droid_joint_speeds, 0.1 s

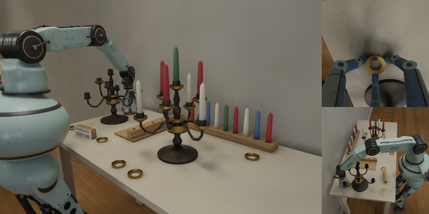R joints -4 73 56 -1 46 144, 635 44 735, 0 -1 -100, -76 -65 1, 50, tips 0 -32 147, 28 17 147, -30 17 147. Torso joints 314. Base. Camera -542 -919 1172, 82 51 -26, 52 -85 -3

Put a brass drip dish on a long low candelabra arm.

[0.00, 0.00, 0.00, 0.00, 0.00, 0.00, 0.77, 0.000, 0.022, -0.007, -0.033, -0.016, -0.016, 0.032, -0.017, -0.016, 0.000, 0.000, 0.000, 0.00]
